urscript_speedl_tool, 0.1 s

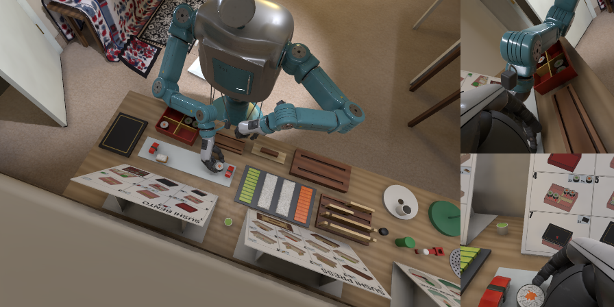R 13 932 331, 51 80 -32, -53 0 -85, 20, tips 15 23 125, 15 73 125, 6 43 74. L 116 832 416, 0 100 0, 100 0 -6, 23, tips 15 -21 124, 15 -74 125, 6 -43 74. Base. Camera 969, 6 92 38, 100 -7 0

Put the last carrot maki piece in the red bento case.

speedl(in_tool([0.000, 0.000, 0.000, 0.00, 0.00, 0.00]), a=5) # right
rq_move(215) # right
set_thumb([0.000, 0.000, 0.000]) # right
set_index([0.000, -0.019, 0.000]) # right
set_middle([0.000, 0.000, 0.000]) # right
speedl(in_tool([0.000, 0.000, 0.000, 0.00, 0.00, 0.00]), a=5) # left
rq_move(195) # left
set_thumb([0.000, 0.000, 0.000]) # left
set_index([0.000, 0.000, 0.000]) # left
set_middle([0.000, 0.000, 0.000]) # left
set_base([0.000, 0.000, 0.00])
